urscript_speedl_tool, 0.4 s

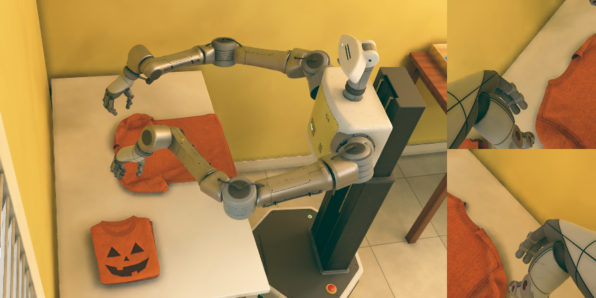R -221 1486 1571, 9 99 5, -87 10 -48, 39, tips 14 23 134, 25 78 136, 6 78 136, -11 78 131. L -148 1486 1254, 10 99 -2, 98 -10 -14, 39, tips 14 -23 134, 25 -78 135, 7 -78 135, -12 -79 131. Base. Camera 2365, 9 72 68, 99 -12 0

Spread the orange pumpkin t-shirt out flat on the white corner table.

speedl(in_tool([-0.036, -0.102, -0.035, -0.17, -0.02, -0.24]), a=5) # right
rq_move(158) # right
set_thumb([0.000, 0.000, 0.000]) # right
set_index([0.000, 0.000, 0.000]) # right
set_middle([0.000, 0.000, 0.000]) # right
set_ring([0.000, 0.000, 0.000]) # right
speedl(in_tool([-0.066, 0.147, -0.033, 0.17, -0.04, 0.37]), a=5) # left
rq_move(159) # left
set_thumb([0.000, 0.000, 0.000]) # left
set_index([0.000, 0.000, 0.000]) # left
set_middle([0.000, 0.000, 0.000]) # left
set_ring([0.000, 0.000, 0.000]) # left
set_base([0.000, 0.000, 0.000])
